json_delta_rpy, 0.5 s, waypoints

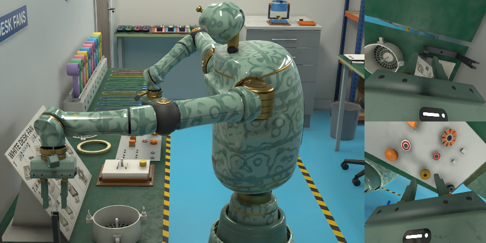R 318 -403 49, 0 0 -100, 58 -81 0, 44. L 682 403 136, 3 18 -98, 99 -16 0, 36. Base. Camera 577 1683 807, -17 -93 -33, -98 17 1

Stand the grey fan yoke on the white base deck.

{"right": {"position": {"x": 0.1, "y": 0.0, "z": -0.1}}, "left": {"position": {"x": 0.0, "y": 4.7, "z": -50.3}}}
